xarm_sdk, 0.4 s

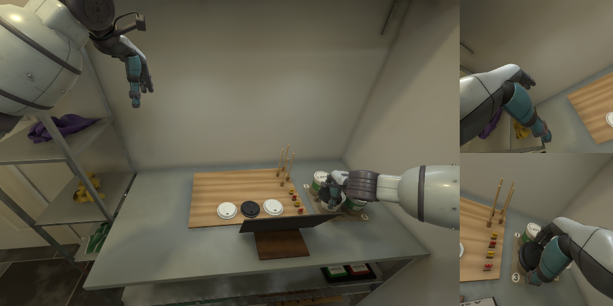R 609 -500 151, 13 -7 -99, 87 -46 15, 84, tips 21 6 154, 34 110 154, 9 110 154. L 742 196 562, 0 0 -100, -100 0 0, 119, tips 22 14 152, 30 -130 154, 6 -130 154. Base. Camera 139 -11 746, 81 -10 -58, -12 -99 0
right.set_servo_cartesian([609.0, -499.8, 151.3, 171.5, 0.2, 62.0])
right.set_gripper_position(600)
right.move_thumb(21.0, 5.8, 153.5)
right.move_index(33.9, 110.0, 154.2)
right.move_middle(8.7, 110.5, 154.2)
left.set_servo_cartesian([742.2, 195.6, 562.4, 180.0, 0.2, -90.0])
left.set_gripper_position(850)
left.move_thumb(21.5, 13.6, 151.9)
left.move_index(29.9, -129.6, 153.6)
left.move_middle(5.8, -130.1, 154.5)
base.move(0.0, 0.0, 0.0)

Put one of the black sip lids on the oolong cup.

right.set_servo_cartesian([615.8, -600.5, 160.9, 171.3, 0.1, 61.3])
right.set_gripper_position(496)
right.move_thumb(21.3, 10.9, 153.4)
right.move_index(33.8, 106.8, 154.3)
right.move_middle(8.8, 108.5, 154.1)
left.set_servo_cartesian([742.7, 196.2, 562.0, 179.9, 0.2, -90.0])
